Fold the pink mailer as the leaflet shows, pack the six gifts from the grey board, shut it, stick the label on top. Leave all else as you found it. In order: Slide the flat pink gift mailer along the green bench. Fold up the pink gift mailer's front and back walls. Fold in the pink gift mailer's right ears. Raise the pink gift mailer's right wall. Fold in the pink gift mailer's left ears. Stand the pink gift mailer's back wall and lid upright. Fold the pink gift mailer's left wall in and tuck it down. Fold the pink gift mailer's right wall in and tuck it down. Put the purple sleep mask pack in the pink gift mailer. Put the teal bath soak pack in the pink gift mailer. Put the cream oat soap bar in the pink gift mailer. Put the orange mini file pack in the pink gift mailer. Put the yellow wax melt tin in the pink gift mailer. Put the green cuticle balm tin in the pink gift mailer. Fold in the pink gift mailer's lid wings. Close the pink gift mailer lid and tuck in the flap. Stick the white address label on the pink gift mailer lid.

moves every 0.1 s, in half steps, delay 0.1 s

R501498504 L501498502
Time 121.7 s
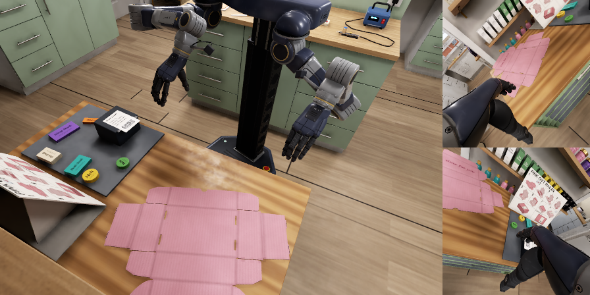C547 R466639440500600500433500426096t515488623i521606624m504606625r487607622l472604602e429603515 L565645391500600500567500574096t515512623i521394624m504394625r487393622l472396602e621649447

R501494504 L499492504
R501480502e500482500 L499480504e499482498
R499466502e500468500 L499466502e498468501
R499464504e500464500 L501464502e499464502
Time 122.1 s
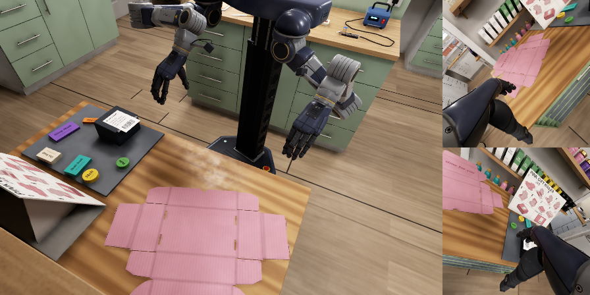C547 R466636440500600500433500426096t515488623i521606624m504606625r487607622l472604602e429601515 L565642391500600500567500574096t515512623i521394624m504394625r487393622l472396602e622647447

R501474504e500474500 L501474504e498474501
Le500488500
L499496502
R499498502
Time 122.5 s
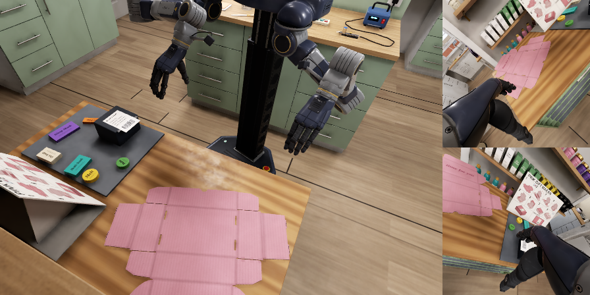C547 R466632440500600500433500426096t515488623i521606624m504606625r487607622l472604602e429595515 L565638391500600500567500574096t515512623i521394624m504394625r487393622l472396602e621642447

hold
hold
B501501501
B505506506
